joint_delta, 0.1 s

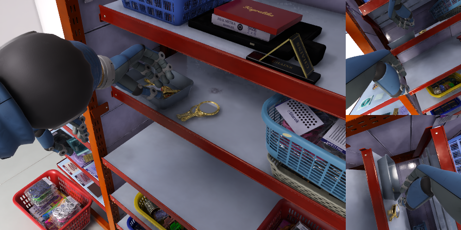R joints 102 -10 57 80 26 57 -111, 807 235 408, 70 -22 -68, 55 78 31, 22, tips 26 51 198, 38 98 200, 7 99 200, -22 99 194. L joints 96 41 20 135 -10 91 -29, 523 337 203, 40 1 -92, -88 -27 -39, 40, tips 26 -42 198, 37 -107 200, 7 -107 199, -22 -108 193. Torso joints 507. Camera 443 -514 974, 38 67 -63, 87 -49 0

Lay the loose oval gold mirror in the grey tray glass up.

R526547520605513545537501t500499500i500500500m500500500r500500500 L500500500500501500500499t500501500i500500501
